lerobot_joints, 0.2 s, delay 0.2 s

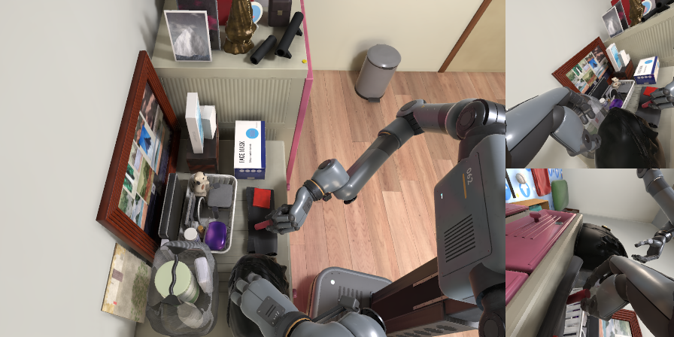R joints 10 45 -52 119 1 -12 -28, 512 -2 1161, 85 24 -46, -15 96 23, 4, tips 17 32 123, 25 60 125, 6 45 63, -14 43 56. L joints 4 75 10 138 76 -65 26, 494 235 1360, 11 -17 -98, -89 42 -18, 30, tips 17 -24 123, 26 -70 125, 6 -70 125, -15 -70 121. Torso joints 922. Camera 494 361 2058, 10 -50 -86, -97 -22 2
{"right_j1.pos": 10.0, "right_j2.pos": 45.1, "right_j3.pos": -52.0, "right_j4.pos": 119.1, "right_j5.pos": 1.1, "right_j6.pos": -12.1, "right_j7.pos": -27.6, "right_grip.pos": 4, "right_thumb_x.pos": 16.8, "right_thumb_y.pos": 32.2, "right_thumb_z.pos": 123.0, "right_index_x.pos": 24.7, "right_index_y.pos": 60.0, "right_index_z.pos": 124.6, "right_middle_x.pos": 5.6, "right_middle_y.pos": 45.1, "right_middle_z.pos": 63.1, "right_ring_x.pos": -13.6, "right_ring_y.pos": 43.0, "right_ring_z.pos": 56.3, "left_j1.pos": 4.2, "left_j2.pos": 74.9, "left_j3.pos": 9.8, "left_j4.pos": 138.1, "left_j5.pos": 76.5, "left_j6.pos": -64.8, "left_j7.pos": 25.8, "left_grip.pos": 31, "left_thumb_x.pos": 16.7, "left_thumb_y.pos": -23.6, "left_thumb_z.pos": 123.4, "left_index_x.pos": 25.6, "left_index_y.pos": -70.1, "left_index_z.pos": 124.7, "left_middle_x.pos": 5.6, "left_middle_y.pos": -69.8, "left_middle_z.pos": 125.0, "left_ring_x.pos": -14.6, "left_ring_y.pos": -69.8, "left_ring_z.pos": 121.3, "t1.pos": 922.2}

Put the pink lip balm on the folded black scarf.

{"right_j1.pos": 8.2, "right_j2.pos": 44.5, "right_j3.pos": -52.0, "right_j4.pos": 118.3, "right_j5.pos": -0.1, "right_j6.pos": -11.0, "right_j7.pos": -28.3, "right_grip.pos": 0, "right_thumb_x.pos": 17.8, "right_thumb_y.pos": 35.1, "right_thumb_z.pos": 123.0, "right_index_x.pos": 23.7, "right_index_y.pos": 56.1, "right_index_z.pos": 123.6, "right_middle_x.pos": 5.6, "right_middle_y.pos": 44.1, "right_middle_z.pos": 65.1, "right_ring_x.pos": -13.6, "right_ring_y.pos": 42.1, "right_ring_z.pos": 58.3, "left_j1.pos": 4.3, "left_j2.pos": 74.9, "left_j3.pos": 9.8, "left_j4.pos": 138.0, "left_j5.pos": 76.5, "left_j6.pos": -64.7, "left_j7.pos": 25.8, "left_grip.pos": 31, "left_thumb_x.pos": 16.8, "left_thumb_y.pos": -24.0, "left_thumb_z.pos": 123.5, "left_index_x.pos": 25.5, "left_index_y.pos": -70.1, "left_index_z.pos": 124.7, "left_middle_x.pos": 5.6, "left_middle_y.pos": -69.9, "left_middle_z.pos": 125.0, "left_ring_x.pos": -14.3, "left_ring_y.pos": -69.9, "left_ring_z.pos": 121.2, "t1.pos": 922.1}
